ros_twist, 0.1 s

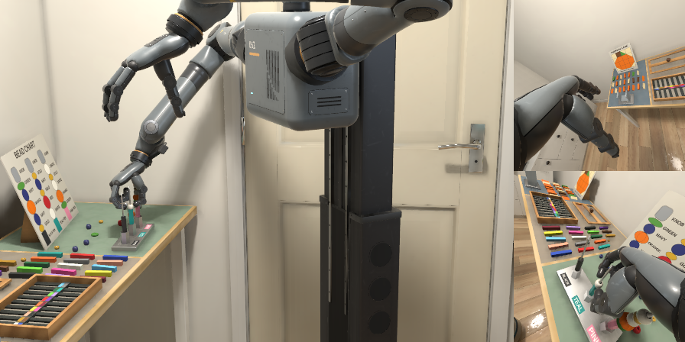R 363 -447 90, -3 26 -97, 99 13 0, 11, tips 17 27 107, 26 64 109, 6 44 70, -13 41 62. L 464 274 470, 6 -1 -100, -100 0 -6, 96, tips 17 13 122, 29 -106 123, 6 -107 125, -18 -107 121. Base. Camera 723 1416 639, -36 -90 -23, -93 38 -2

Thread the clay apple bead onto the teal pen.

right_twist: {linear: {x: 0.000, y: 0.000, z: 0.000}, angular: {x: 0.00, y: 0.00, z: 0.00}}
right_gripper: {position: 0.011}
right_thumb: {thumb_x: 0.000, thumb_y: 0.000, thumb_z: 0.000}
right_index: {index_x: 0.000, index_y: 0.000, index_z: 0.000}
right_middle: {middle_x: 0.000, middle_y: 0.000, middle_z: 0.000}
right_ring: {ring_x: 0.000, ring_y: 0.000, ring_z: 0.000}
left_twist: {linear: {x: 0.000, y: 0.000, z: 0.000}, angular: {x: 0.00, y: 0.00, z: 0.00}}
left_gripper: {position: 0.096}
left_thumb: {thumb_x: 0.000, thumb_y: 0.000, thumb_z: 0.000}
left_index: {index_x: 0.000, index_y: 0.000, index_z: 0.000}
left_middle: {middle_x: 0.000, middle_y: 0.000, middle_z: 0.000}
left_ring: {ring_x: 0.000, ring_y: 0.000, ring_z: 0.000}
cmd_vel: {linear: {x: 0.000, y: 0.000}, angular: {z: 0.00}}
